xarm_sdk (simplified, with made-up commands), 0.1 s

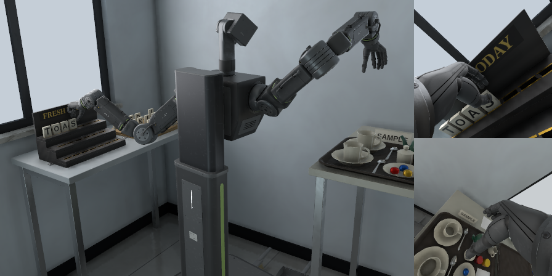R 359 -438 420, 0 0 -100, 100 0 0, 81, tips 13 -10 103, 18 89 104, 3 90 105, -11 90 102, -24 88 86. L -228 750 146, -8 43 -90, 14 -89 -44, 21, tips 12 -23 104, 19 -56 105, 6 -56 106, -8 -34 51, -18 -34 47. Base. Camera -1222 -1163 713, 67 67 -32, 70 -71 -3
right.set_servo_cartesian([358.8, -438.5, 420.0, -180.0, -0.1, 90.0])
right.set_gripper_position(850)
right.move_thumb(12.5, -10.4, 103.3)
right.move_index(17.7, 89.0, 104.3)
right.move_middle(3.3, 89.6, 105.3)
right.move_ring(-10.5, 89.9, 102.2)
right.move_little(-23.7, 87.8, 85.8)
left.set_servo_cartesian([-227.8, 749.5, 145.5, -153.9, 0.3, 9.4])
left.set_gripper_position(218)
left.move_thumb(12.1, -22.8, 104.1)
left.move_index(19.4, -56.0, 105.4)
left.move_middle(5.7, -56.2, 105.8)
left.move_ring(-8.5, -34.4, 51.3)
left.move_little(-18.3, -33.7, 46.5)
base.move(0.0, 0.0, 0.0)

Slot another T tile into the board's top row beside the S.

right.set_servo_cartesian([359.0, -438.6, 419.8, -179.9, -0.1, 90.0])
left.set_servo_cartesian([-170.2, 757.1, 154.2, -153.8, 0.2, 9.4])
left.move_thumb(12.3, -22.1, 104.1)
left.move_index(20.2, -55.7, 105.4)
left.move_middle(5.6, -56.4, 105.8)
left.move_ring(-8.5, -33.4, 54.3)
left.move_little(-17.4, -33.2, 49.1)
base.move(0.1, -0.1, 0.0)
